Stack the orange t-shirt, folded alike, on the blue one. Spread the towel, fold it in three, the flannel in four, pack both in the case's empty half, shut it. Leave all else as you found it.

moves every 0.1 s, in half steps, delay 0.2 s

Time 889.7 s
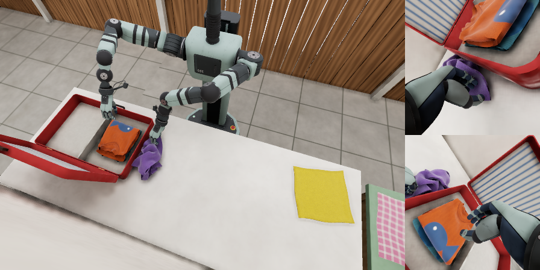C561 R395724406500600500485500401026t513520605i518559605m504559605r489559602e398669498 L443766394500600500560500580024t512479604i517443605m503442605r489442602e516685408

L501512503
L501512503
L501512503
L501510503e501514498
L503508503
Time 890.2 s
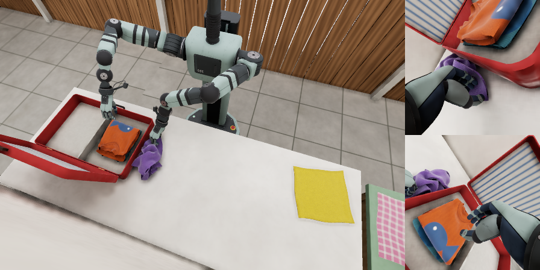C561 R395724406500600500485500401026t513520605i518559605m504559605r489559602e398669498 L443769395500600500560500580024t512479604i517443605m503442605r489442602e515687409

Lt500499500i501499500
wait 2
Lt500497500i500503500m500503500r500503500
L502510501t500496500i500504500m500505500r500505500
Lt500496500
L503510503t500496500i500504500m500505500r500505500
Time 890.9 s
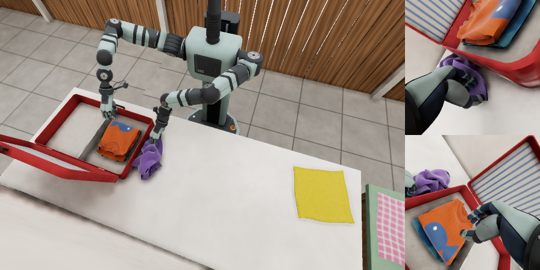C561 R395724406500600500485500401026t513520605i518559606m504559605r489559602e398669498 L443769395500600500560500580022t512478604i518443605m503443605r489443602e516688408

Lt500496500i500504500m500504500r500505500
Lt500496500i500504500m500504500
Lt501495500i500505500m500504500r500505500
Lt501495500i500505500m500504500r500505500
Lt501495500i500505500m500504500r500505500
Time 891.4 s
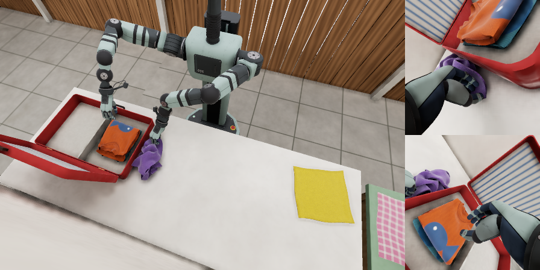C561 R395724406500600500485500401026t513520605i518559606m504559605r489559602e398669498 L442769395500600500560500580013t512475605i518449605m503450605r489450602e516688408

Lt501494500i500505500m500504501r500505500
Lt500494500i500506500m500504501r500505500
Lt500493499i500506499m500505500r500505500
Lt500493500i500507499m500506500r500505500
Lt501493500i500506499m500506500
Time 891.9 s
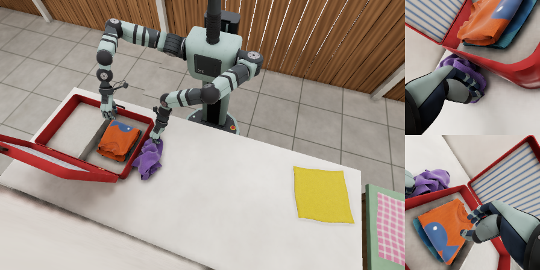C561 R395724406500600500485500401026t513520605i518559605m504559605r489559602e398669498 L442769395500600500560500580002t512469605i518455606m503455606r489457602e516688408

Lt501495499i500501500m500501500
Lt502485494i499508497m501504498
Lt503472489i498515493m501508496
Lt505466484i497519490m501511495
Lt505471486
